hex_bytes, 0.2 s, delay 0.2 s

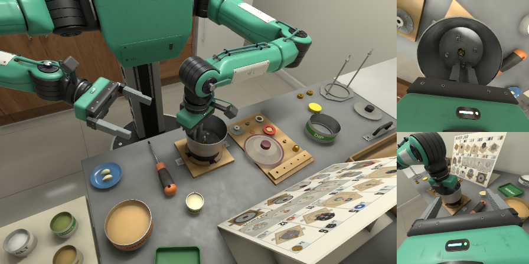R -126 368 381, 94 26 -23, -23 0 -97, 110. L 17 488 426, 0 100 1, -60 1 -80, 15. Base. Camera 550, 4 74 67, 100 -6 0

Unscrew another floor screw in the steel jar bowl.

800800800800800800000800800800800800800FFF800800800
